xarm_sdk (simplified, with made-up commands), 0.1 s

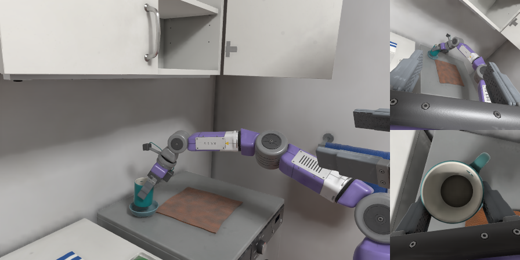R 667 -479 97, 52 -9 -85, -16 -99 0, 73. L 291 77 444, 59 -80 -7, -71 -56 42, 94. Camera 501 447 529, 0 -98 -22, -100 -1 3
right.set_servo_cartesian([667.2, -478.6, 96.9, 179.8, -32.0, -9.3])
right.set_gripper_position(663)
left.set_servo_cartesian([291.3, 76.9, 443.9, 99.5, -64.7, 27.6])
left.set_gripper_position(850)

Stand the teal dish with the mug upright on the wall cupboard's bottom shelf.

right.set_servo_cartesian([665.6, -477.8, 94.8, 179.5, -27.2, -10.4])
right.set_gripper_position(572)
left.set_servo_cartesian([290.8, 77.0, 443.9, 99.4, -64.7, 27.6])
